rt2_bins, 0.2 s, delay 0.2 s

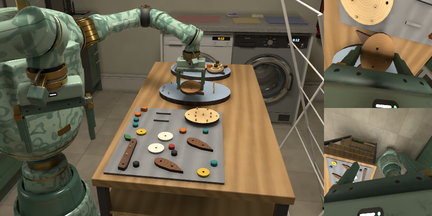R 481 -284 267, 1 0 -100, -65 -76 0, 110. L 437 441 97, 0 -1 -100, -94 -35 0, 86. Base. Camera 912 -630 594, -44 77 -45, 87 49 -2

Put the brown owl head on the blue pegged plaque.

0 128 128 128 128 128 128 0 140 167 129 128 128 128 79 128 128 128
